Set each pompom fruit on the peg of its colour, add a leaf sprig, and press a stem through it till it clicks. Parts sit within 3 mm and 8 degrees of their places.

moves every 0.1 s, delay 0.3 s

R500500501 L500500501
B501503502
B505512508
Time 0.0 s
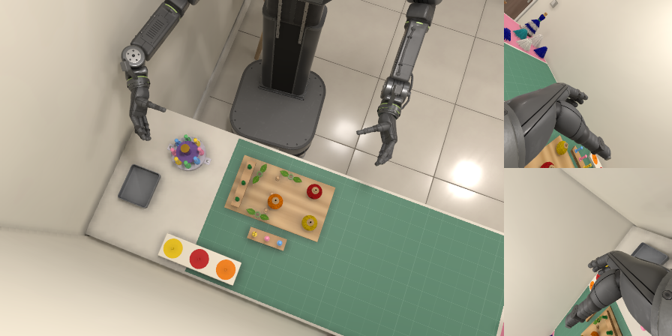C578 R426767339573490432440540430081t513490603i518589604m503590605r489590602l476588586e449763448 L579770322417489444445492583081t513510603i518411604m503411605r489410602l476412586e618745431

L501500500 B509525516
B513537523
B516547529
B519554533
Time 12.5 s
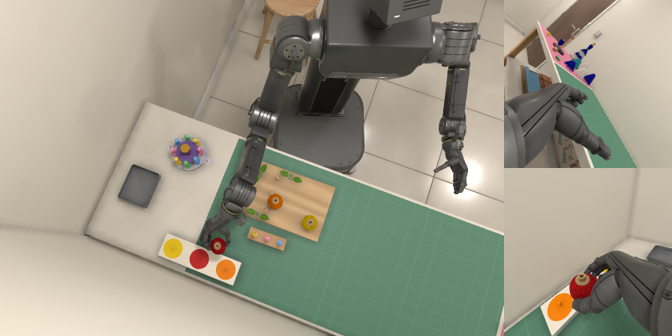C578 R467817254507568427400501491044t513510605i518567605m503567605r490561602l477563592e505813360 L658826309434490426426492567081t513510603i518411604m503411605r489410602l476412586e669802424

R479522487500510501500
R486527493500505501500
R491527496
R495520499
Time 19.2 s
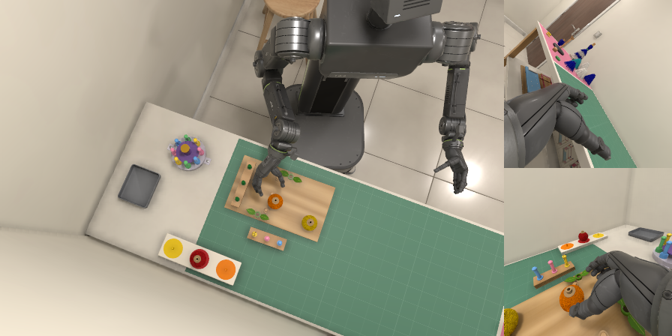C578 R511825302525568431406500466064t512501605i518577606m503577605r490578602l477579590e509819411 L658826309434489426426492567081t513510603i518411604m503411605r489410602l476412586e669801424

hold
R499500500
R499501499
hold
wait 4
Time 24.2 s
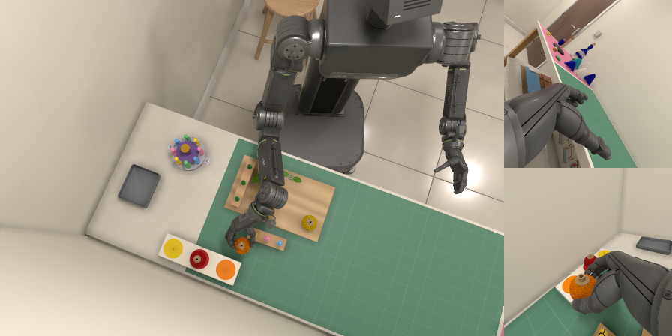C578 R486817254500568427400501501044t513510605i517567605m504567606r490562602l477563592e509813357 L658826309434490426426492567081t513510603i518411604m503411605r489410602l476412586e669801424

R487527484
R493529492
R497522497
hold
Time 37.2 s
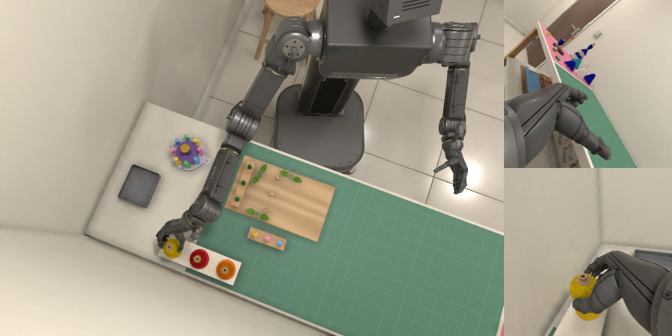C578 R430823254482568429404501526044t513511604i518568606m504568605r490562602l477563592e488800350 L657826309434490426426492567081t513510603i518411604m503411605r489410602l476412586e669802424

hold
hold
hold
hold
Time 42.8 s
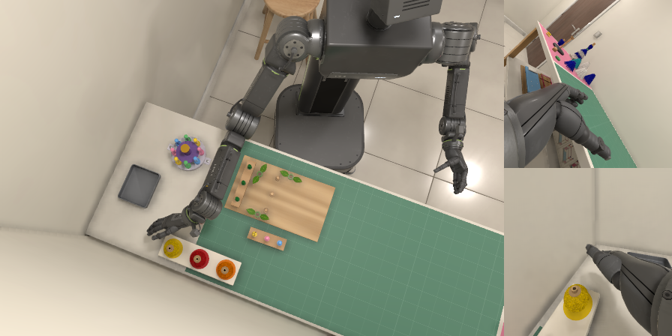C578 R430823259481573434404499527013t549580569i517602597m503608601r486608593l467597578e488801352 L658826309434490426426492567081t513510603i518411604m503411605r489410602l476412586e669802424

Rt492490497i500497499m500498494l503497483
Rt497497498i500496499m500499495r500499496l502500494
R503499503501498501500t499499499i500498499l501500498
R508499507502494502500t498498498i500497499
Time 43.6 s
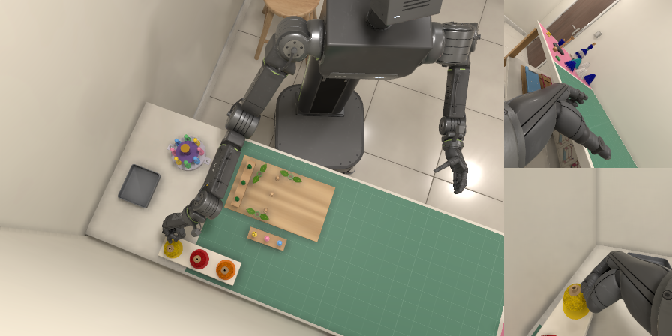C578 R431823260482573434403498525000t519538569i514541605m505536562r491533556l481532550e488802353 L658826309434490426426492567081t513510603i518411604m503411605r489410602l476412586e669802424

R527500523508476506500
R527500523508475506500i500499500
R527500523508475507500i500498500
R528500523508475507500i500499500
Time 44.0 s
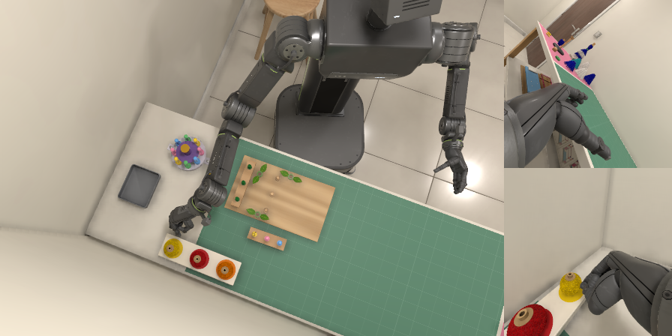C578 R438823266490577437401491505000t518537567i515540604m505536562r491533556l481532550e484806365 L657826309434490426426492567081t513510603i518411604m503411605r489410602l476412586e669802424

R528500523508476507500i500501500
R528500523508476506500e478487535
R527500523508476506500e477483533
R527500523508476506500e476480531
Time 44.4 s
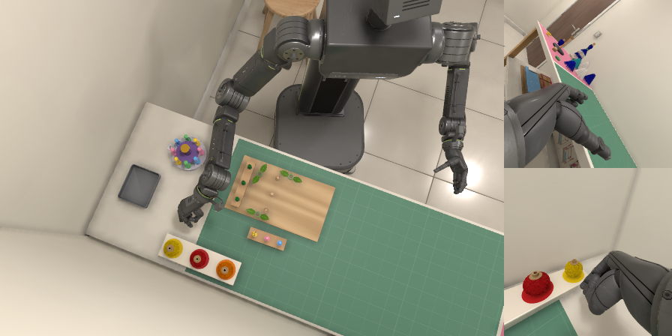C578 R447824273500582443404484477000t518537567i515539604m505536562r491533556l481532550e479807377 L658826309434490426426492567081t513510603i518411604m503411605r489410602l476412586e669802424

R528500523508476506500i500501500
R528500523508476506500
R528500523508476506500i500501500
R528500523508475506500i500501500
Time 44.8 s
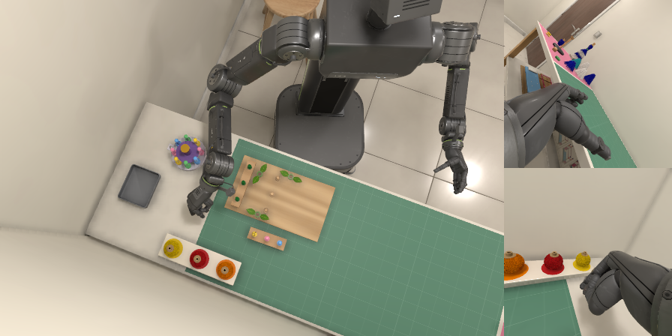C578 R456824280508587451414481452000t518537567i515538604m505536562r491533556l481532550e472802388 L658826309434490426426492567081t513510603i518411604m503411605r489410602l476412586e669801424

R528500522508475506500i499503501
R528500522508476506500
R528500522508476506500
R528500522508476507500
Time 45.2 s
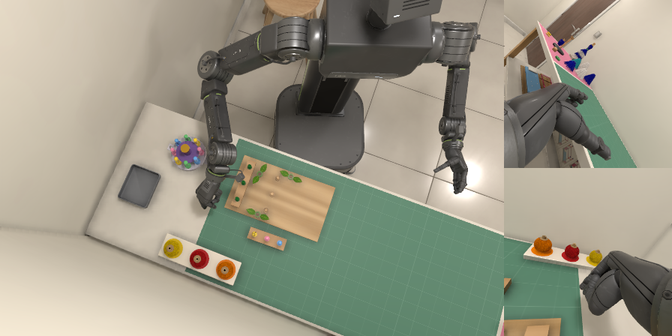C578 R465824288513592462431480430000t517537567i515538604m505536562r491533556l481532550e466795396 L657826309434490426426492567081t513510603i518411604m503411605r489410602l476412586e669802424

R528500522508476507500e480465505
R528501522508476506500
R528501522508476506500
R529501522508476506500
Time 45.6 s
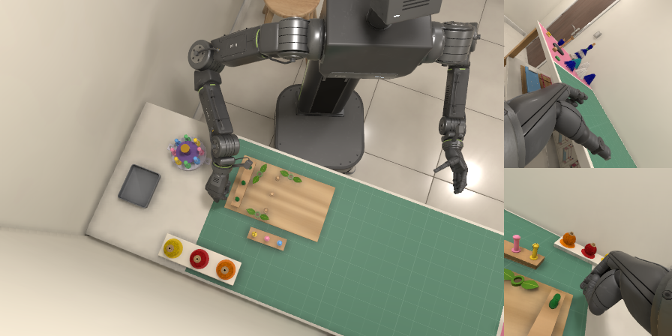C578 R474825295515595474454483413000t518537567i515539604m505536562r491533556l481532550e460786400 L657826309434490426426492567081t513510603i518411604m503411605r489410602l476412586e669802424

R529500522508476506500
R529500522508476506500
R529500522508476507500
R528501522508476507500
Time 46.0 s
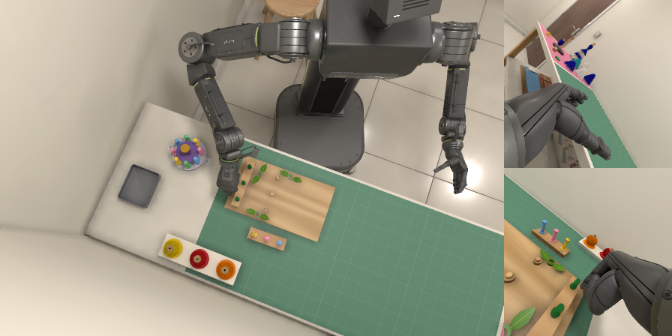C578 R482825301513598484476488404000t518537567i515539604m505536562r491533556l481532550e454776401 L657826309434490426426492567081t513510603i518411604m503411605r489410602l476412586e669802424

R528501522508476506500
R527503521509476506500
R523508519508479505500
R518516514505485504500
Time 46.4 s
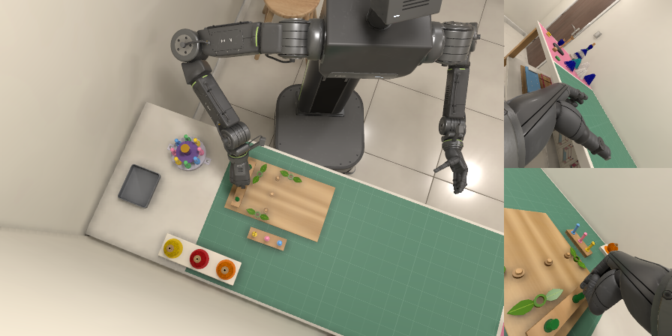C578 R492826309507600497506496400000t518537567i515539604m505536562r491533556l481532550e451766398 L657826309434490426426492567081t513510603i518411604m503411605r489410602l476412586e669802424

R512518510503491502500
hold
hold
hold
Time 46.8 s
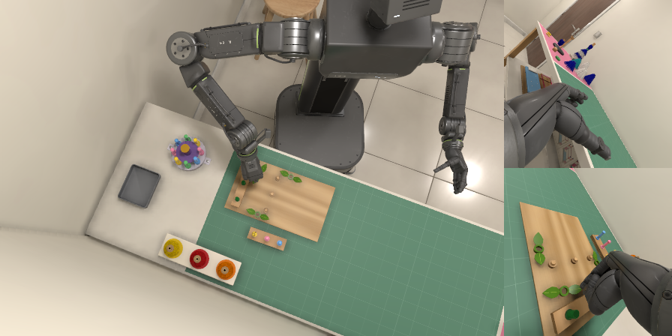C578 R500828316501600506529506405000t518537567i515539604m505536562r491533556l481532550e449761393 L658826309434490426426492567081t513510603i518411604m503411605r489410602l476412586e669802424

hold
hold
hold
hold
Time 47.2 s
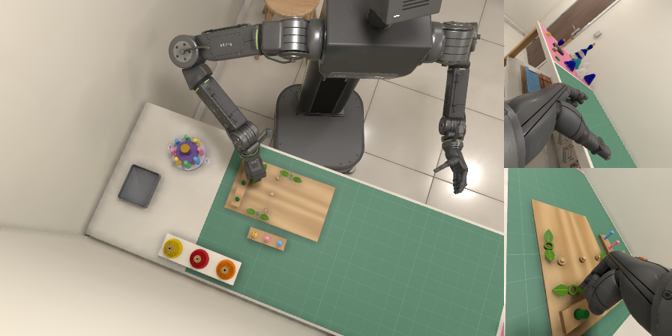C578 R501831317500600507533507406000t518537567i515539604m505536562r491533556l481532550e450765393 L657826309434490426426492567081t513510603i518411604m503411605r489410602l476412586e669802424

hold
hold
hold
hold
R501500500
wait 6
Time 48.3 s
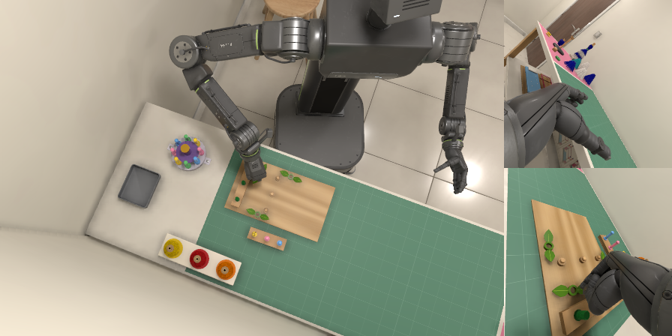C578 R501831317500600507533507406000t518537567i515539604m505536562r491533556l481532550e450766393 L657826309434490426426492567081t513510603i518411604m503411605r489410602l476412586e669802424

R500508501
R500515501500500501500
R500520501
R500520500
R500517500
R500513500
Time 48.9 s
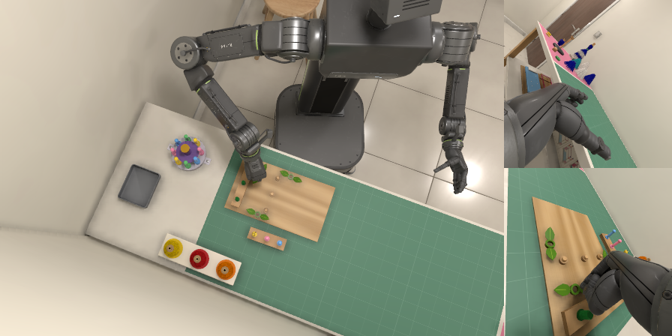C578 R501833317500600508533507406000t518537567i515539604m505536562r491533556l481532550e451768394 L658826309434490426426492567081t513510603i518411604m503411605r489410602l476412586e669802424

R501508500
R503504499
R506502498
R510500496
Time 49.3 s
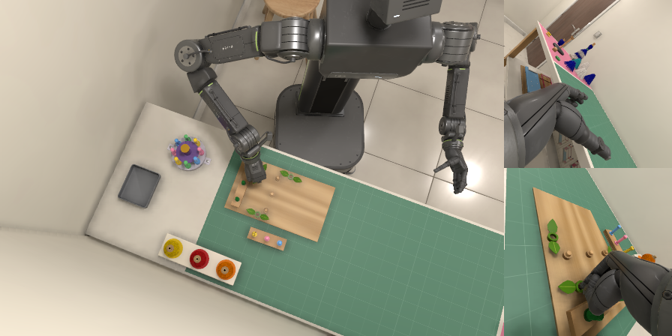C578 R501840317499600508533507406000t518537567i515539604m505536562r491533556l481532550e453773395 L657826309434490426426492567081t513510603i518411604m503411605r489410602l476412586e669802424

R513500495
R515499494
R513499495
R510499496
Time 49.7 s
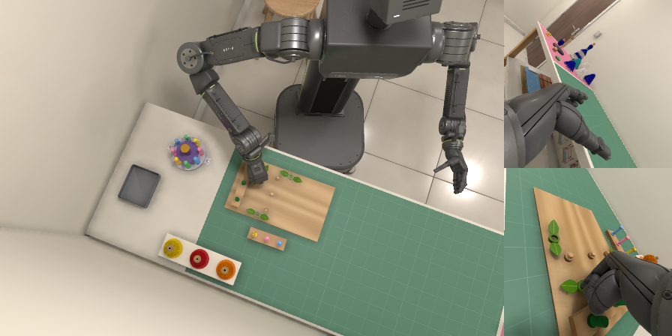C578 R503840316499600507533507406000t518537567i515539604m505536562r491533556l481532550e454776394 L657826309434490426426492567081t513510603i518411604m503411605r489410602l476412586e669802424

R506497498
R503494499
R501483500
R499473499500499499500
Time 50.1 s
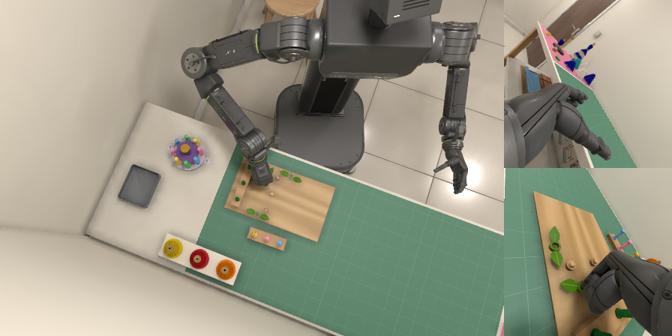C578 R507840314499600507533507406000t518537567i515539604m505536562r491533556l481532550e456781393 L658826309434490426426492567081t513510603i518411604m503411605r489410602l476412586e669802424

R498472499501494497500
R497476498502488493500
R496483497503483491500
R495486496503481489500
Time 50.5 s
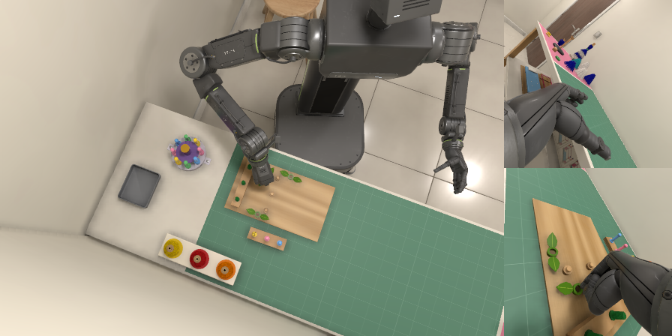C578 R507835314499600507533507406000t518537567i515539604m505536562r491533556l481532550e455780392 L658826309434490426426492567081t513510603i518411604m503411605r489410602l476412586e669802424

R494488495503480488500
R494489495502480488500
R494490495502482489500
R496491495502484490500
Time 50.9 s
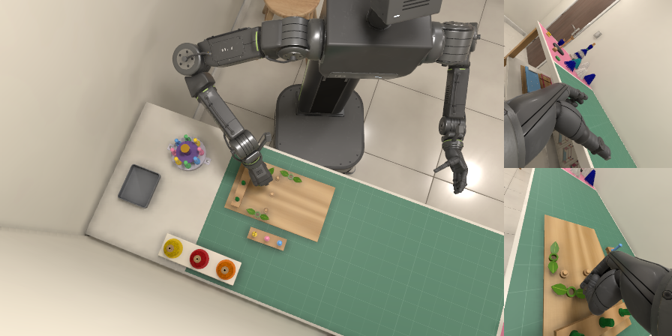C578 R506829313507599511550506414000t518537567i515539604m505536562r491533556l481532550e452771390 L657826309434490426426492567081t513510603i518411604m503411605r489410602l476412586e669802424

R498493497501489493500
hold
R500498500
hold
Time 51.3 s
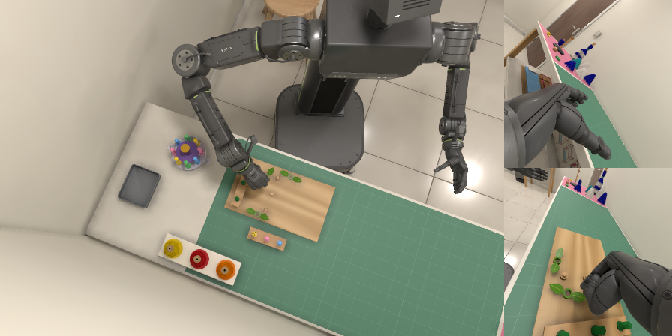C578 R505827312515598516565502424000t518537567i515539604m505536562r491533556l481532550e452770387 L657826309434490426426492567081t513510603i518411604m503411605r489410602l476412586e669802424

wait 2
Rt500500502i499503501
Rt499499512i498515503
Rt498486531i498533503
Rt496462535i499543500
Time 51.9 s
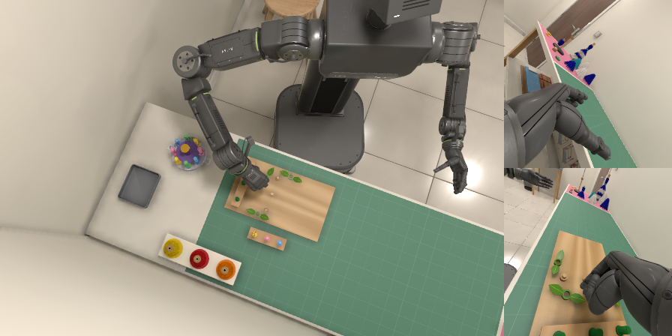C578 R505826311517597517569500428000t518537567i515539604m505536562r491533556l481532550e452771387 L657826309434490426426492567081t513510603i518411604m503411605r489410602l476412586e669802424

Rt496454524i500538497l501500500
Rt497465508
Rt499482499i500511497
hold
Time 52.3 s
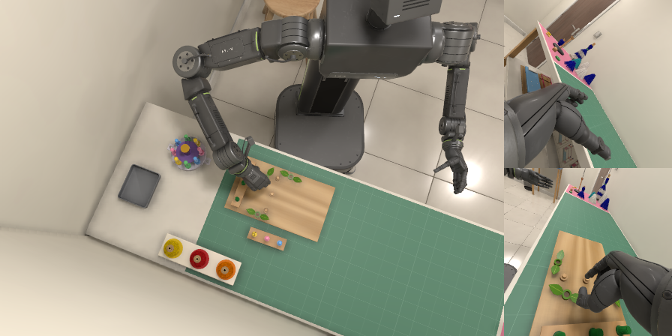C578 R505826311517597517569500428024t515517602i513572608m505536562r491533556l481532550e452771387 L657826309434490426426492567081t513510603i518411604m503411605r489410602l476412586e669802424

Rt500497499
Rt500501500i500499500
Rt500506501i500494501
Rt500510498i500489497
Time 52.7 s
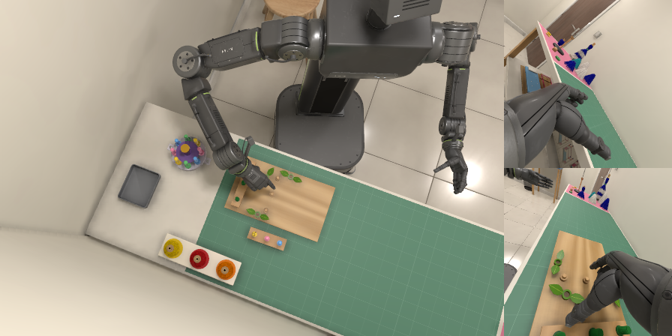C578 R505826311517597517569500428060t513490604i513589604m505536562r492533556l482532550e452771387 L657826309434490426426492567081t513510603i518411604m503411605r489410602l476412586e669802424

Rt500513493i500486490
Rt500513488i500487487
Rt500510488i500490490
Rt501511492i501490495
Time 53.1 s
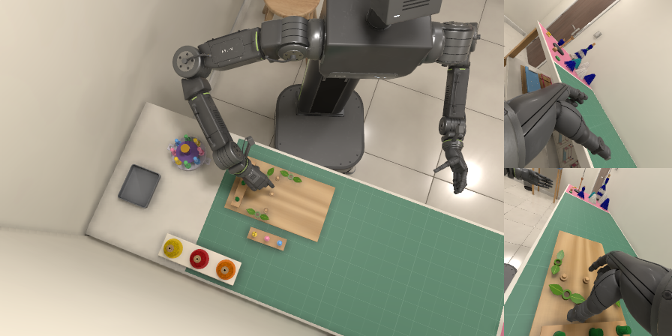C578 R505826311517597517569500428047t513498604i513579604m505536562r492533556l482532550e452771387 L657826309434490426426492567081t513510603i518411604m503411605r489410602l476412586e669802424

Rt500508497i500497499
Rt500506499i501494498m500500499r500501499l500500499
Rt500502500i500498500m500501500r500501500l500501500
Rt500502500i500496500
